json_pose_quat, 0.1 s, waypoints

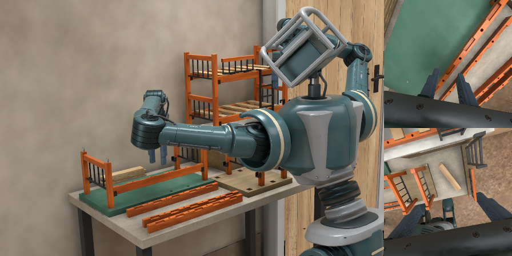R 328 -209 1121, -1 0 -100, 0 -100 0, 110. L 422 322 914, 0 0 -100, -93 -36 0, 35. Base. Camera -951 1209 1406, 78 -59 -23, -61 -79 -4
{"right": {"position": [0.328, -0.209, 1.121], "rotation": [0.001, -1.000, 0.000, 0.003], "gripper": 0.110}, "left": {"position": [0.422, 0.322, 0.914], "rotation": [0.000, -0.824, 0.566, 0.000], "gripper": 0.035}, "base": [0.000, 0.000, 0.000]}

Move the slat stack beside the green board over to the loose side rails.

{"right": {"rotation": [0.000, -1.000, 0.000, 0.000]}, "left": {"position": [0.432, 0.322, 0.917], "rotation": [0.003, -0.884, 0.468, -0.005], "gripper": 0.042}}
